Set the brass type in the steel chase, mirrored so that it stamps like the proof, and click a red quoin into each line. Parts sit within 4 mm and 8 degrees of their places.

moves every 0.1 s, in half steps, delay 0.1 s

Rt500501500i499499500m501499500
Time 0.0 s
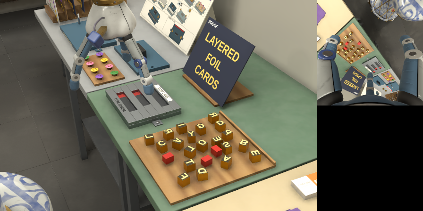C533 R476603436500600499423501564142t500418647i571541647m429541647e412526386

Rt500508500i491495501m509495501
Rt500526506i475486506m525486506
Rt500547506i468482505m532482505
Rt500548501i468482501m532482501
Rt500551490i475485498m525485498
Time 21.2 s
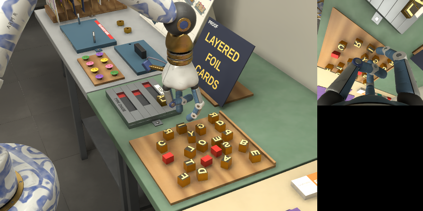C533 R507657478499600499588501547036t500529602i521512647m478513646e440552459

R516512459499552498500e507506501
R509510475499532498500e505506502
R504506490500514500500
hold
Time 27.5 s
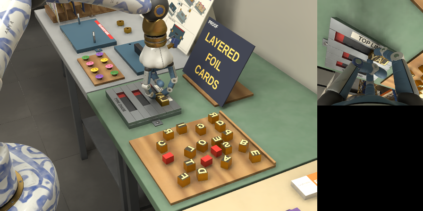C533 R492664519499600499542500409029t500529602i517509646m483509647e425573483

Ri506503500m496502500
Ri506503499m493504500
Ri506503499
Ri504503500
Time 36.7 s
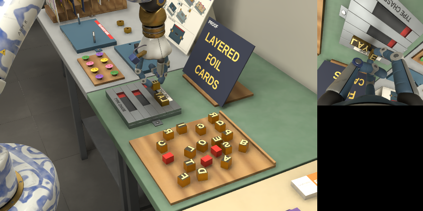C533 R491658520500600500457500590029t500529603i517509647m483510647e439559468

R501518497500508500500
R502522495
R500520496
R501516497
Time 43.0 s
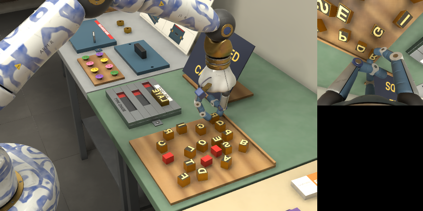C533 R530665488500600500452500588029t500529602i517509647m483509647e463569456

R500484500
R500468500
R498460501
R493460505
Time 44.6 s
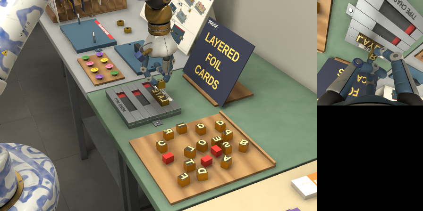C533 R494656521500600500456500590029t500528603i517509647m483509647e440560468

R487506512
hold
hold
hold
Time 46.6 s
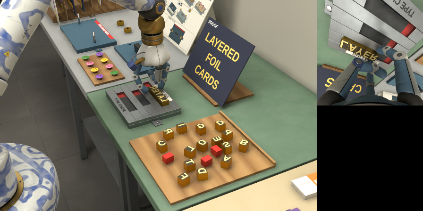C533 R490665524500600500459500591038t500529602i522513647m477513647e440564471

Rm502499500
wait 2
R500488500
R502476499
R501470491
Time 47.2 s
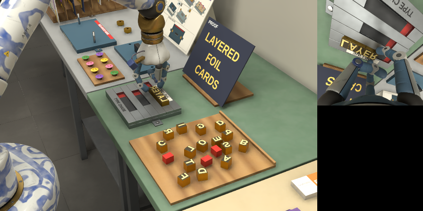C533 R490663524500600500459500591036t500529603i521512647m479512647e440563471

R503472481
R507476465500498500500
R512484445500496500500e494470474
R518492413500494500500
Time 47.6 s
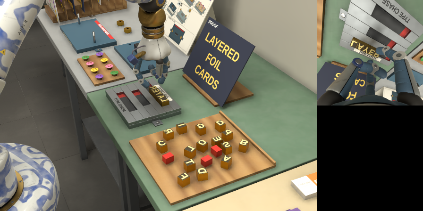C533 R491657518500600501459499591036t500529602i521512647m479512647e439559467

R525496386500490500500
R526496373498490501500
R526498373497490499500
R526500373497490499500
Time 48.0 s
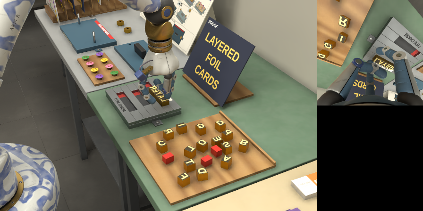C533 R496657493500600501453499588036t500528603i521512647m479512647e440549456

R526500373498490501500
R529500374498492501500
R529500374500492500500
R528502372500490500500
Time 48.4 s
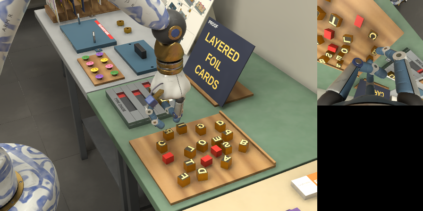C533 R502657466500600501446500584036t500529602i521512647m479512647e442543443

R527504375498490501500
R524506384497490499500e517496463
R522510396497492499500e518500469
R516512422500494500500
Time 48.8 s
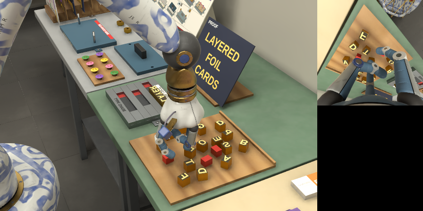C533 R507658439500600500440500580036t500529603i521512647m479512647e446540432

R511512452
R504506479
R500502496497500499500
hold
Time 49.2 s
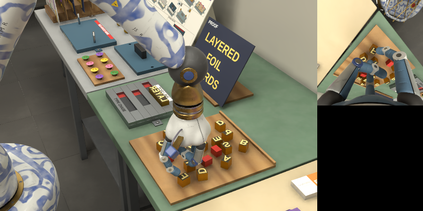C533 R509660430500600501439499579036t500529602i521512647m479512647e449541428

hold
R499500498
R496502495
R496508495
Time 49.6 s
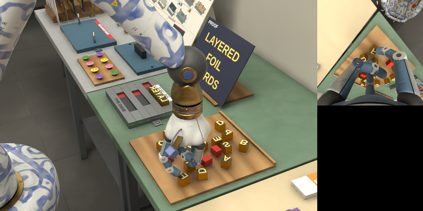C533 R509660430500600500439500579036t500529602i521512647m479512647e449541428

R497512497
R497516499
R499518498
R502516499
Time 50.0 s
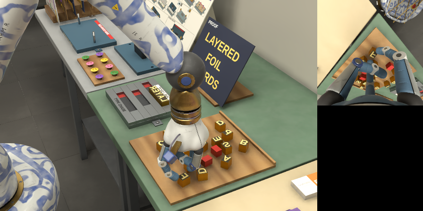C533 R508663429500600500439500579036t500529603i521512647m479512647e450541428

R500512500
R500506500
hold
hold
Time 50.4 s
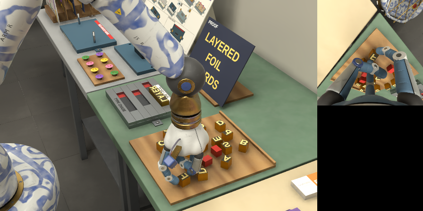C533 R508665429500600500439500579036t500529602i521512647m479512647e452543428

hold
Ri495497500m505497500
hold
hold
hold
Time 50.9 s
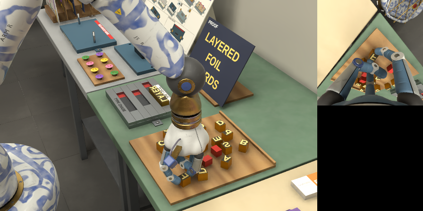C533 R508665429500600500439500579031t500529603i518510647m482510647e452543428

Ri496498499m503499499
Ri495498498m505499499
Ri495498497m506499498
Ri494498497m507499498
Ri494499497m507499497
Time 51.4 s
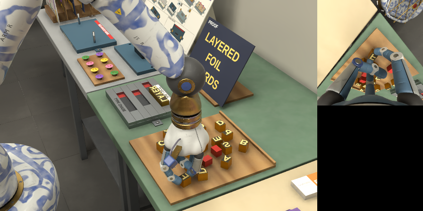C533 R508665429500600500439500579029t500529602i517509647m483509647e452543428

Rm508499497
hold
hold
R500484500
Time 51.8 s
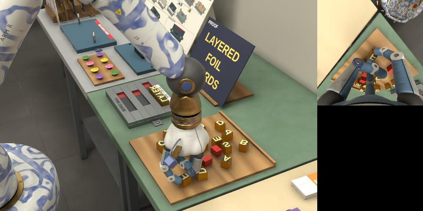C533 R508665429500600500439500579029t500529602i517509646m483509647e452543428

R498468501
R498460501
R499460507
R493470525501502502500
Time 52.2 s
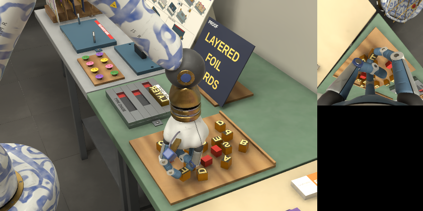C533 R508660429500600500439500579029t500529603i517509646m483509647e449540427

R484480545501504502500
R476490574500506500500
R469494599500508500500
R467496611500508500500
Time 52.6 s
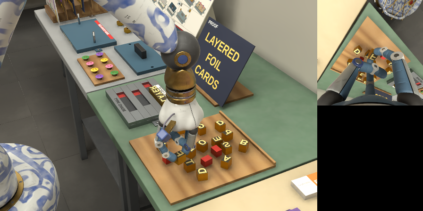C533 R505655439500600500441500581029t500529602i517509646m483509647e444538430

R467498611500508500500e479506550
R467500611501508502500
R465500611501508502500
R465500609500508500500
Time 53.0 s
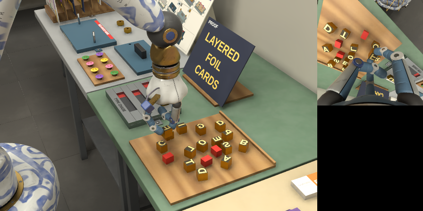C533 R498654464500600500446500584029t500528603i517509646m483509647e440540440

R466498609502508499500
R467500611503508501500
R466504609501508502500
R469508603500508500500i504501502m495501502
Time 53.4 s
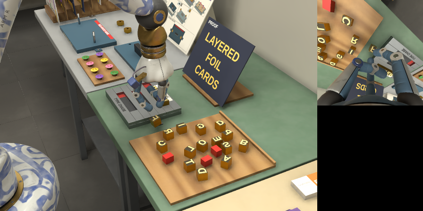C533 R491655488500600500451500587023t500529602i513508645m488509645e437543450

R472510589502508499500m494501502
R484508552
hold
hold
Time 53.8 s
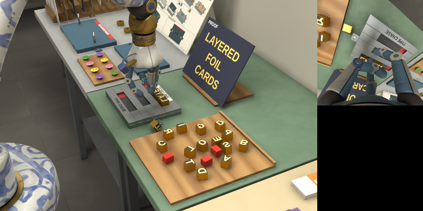C533 R485656506500600499456501590027t500529603i516509646m485510646e435549459

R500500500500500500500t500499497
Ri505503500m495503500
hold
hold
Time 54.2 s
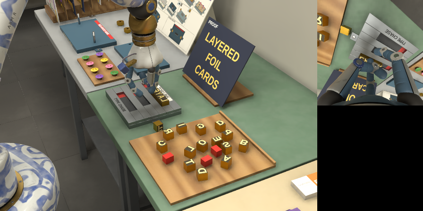C533 R485657506500600500456500590029t500528600i517510646m483510646e435549459

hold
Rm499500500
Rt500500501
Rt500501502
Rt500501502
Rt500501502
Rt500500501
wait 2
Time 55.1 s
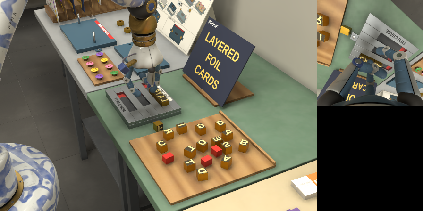C533 R485657506500600500456500590036t500529602i521512646m479512646e435549459

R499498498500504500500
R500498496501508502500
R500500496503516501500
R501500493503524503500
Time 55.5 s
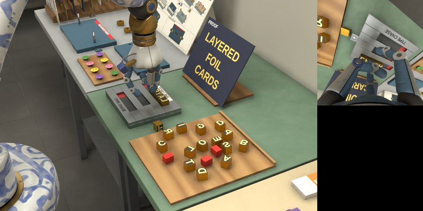C533 R485656505499600500460500592035t500528602i521512646m479512646e435549459

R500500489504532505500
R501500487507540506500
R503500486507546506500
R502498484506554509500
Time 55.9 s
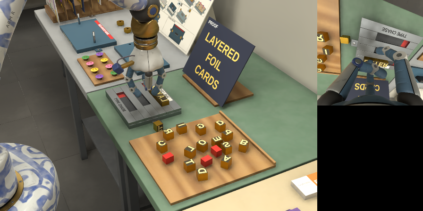C533 R486657503497600505486495599035t500528602i521512646m479512646e435548458

R500500483505560511500
R501500482505566513500
R501500482507570517500
R503500481506574519500
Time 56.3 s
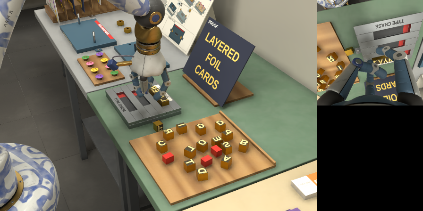C533 R486657500492599512533492594035t500528602i521512646m479512646e436546456

R505500481504576520500e503498497
R503500481503578523500
R504502483502578525500
R506502483501580528500
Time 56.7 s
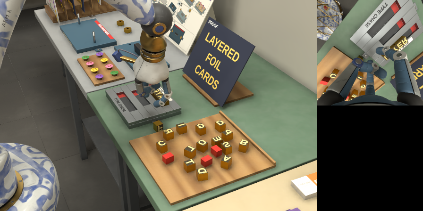C533 R486657496486597521580498560035t500528602i521512646m479512646e437546454

R506502483499578529500
R508502482499578530500
R508502484498574531500
R511502485496570532500
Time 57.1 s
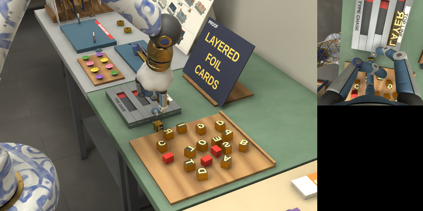C533 R487657492481593531598519505035t500528602i521512646m479512646e439546453

R509502485496566532500e515512505
R510502487496562532500e513514505
R510502487495556530500e517512504
R510504487494550528500e518512501
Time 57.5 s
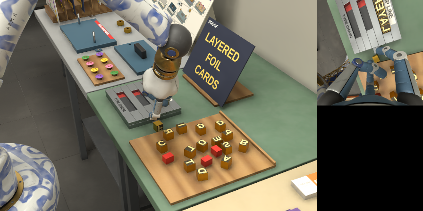C533 R489658490476589538582540458035t500528602i521512646m479512646e443549453

R508502488495544526500e515510500
R509502490496538521500
R508502493497530519500
R506502493497522514500
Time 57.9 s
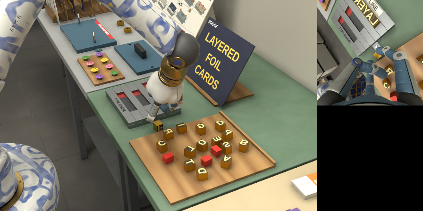C533 R491658487473586543556550434035t500528602i521512646m479512646e446551454

R502502495497516510500
R501502497499510507500
hold
hold
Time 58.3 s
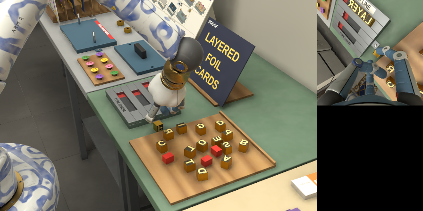C533 R492659487472585545545553428035t500528602i521512646m479512646e448552454

hold
hold
R499506498500498500500
R499512498
R500520500500498500500
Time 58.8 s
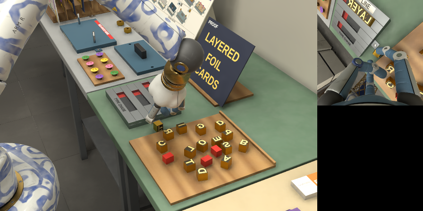C533 R492660486471585545545553429035t500528602i521512646m479512646e448553454

R500524500
R502524499
R501522497
R500516500
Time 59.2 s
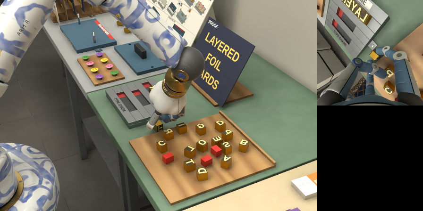C533 R492665486471585545546553429035t500528602i521512646m479512646e450555455

R498512501
R500506500
R500502500
hold
